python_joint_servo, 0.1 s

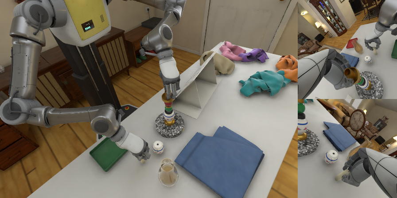R joints 12 49 -34 103 25 -53 38, 595 -366 864, 0 0 -100, 99 10 0, 14, tips 16 33 134, 25 62 135, 6 64 135, -11 47 61. L joints 70 25 -79 100 42 -60 56, 614 -125 1030, -1 0 -100, -73 68 1, 34, tips 14 -25 135, 26 -76 135, 7 -76 135, -11 -43 71. Torso joints 864. Camera 848 -564 1492, -44 56 -70, 85 51 -12
right.servo_j([0.204, 0.857, -0.587, 1.803, 0.437, -0.927, 0.660])
right.gripper.move(0.014)
right.move_thumb(0.016, 0.033, 0.134)
right.move_index(0.025, 0.062, 0.135)
right.move_middle(0.006, 0.064, 0.135)
right.move_ring(-0.011, 0.047, 0.061)
left.servo_j([1.223, 0.433, -1.387, 1.754, 0.738, -1.043, 0.975])
left.gripper.move(0.034)
left.move_thumb(0.014, -0.025, 0.135)
left.move_index(0.026, -0.076, 0.135)
left.move_middle(0.007, -0.076, 0.135)
left.move_ring(-0.011, -0.043, 0.071)
torso.move(0.864)

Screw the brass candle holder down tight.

right.gripper.move(0.000)
right.move_thumb(0.013, 0.041, 0.132)
right.move_index(0.025, 0.059, 0.135)
right.move_middle(0.006, 0.061, 0.134)
left.servo_j([1.175, 0.321, -1.350, 1.738, 0.552, -1.394, 1.400])
left.move_thumb(0.015, -0.026, 0.134)
left.move_index(0.026, -0.075, 0.135)
left.move_middle(0.007, -0.075, 0.135)
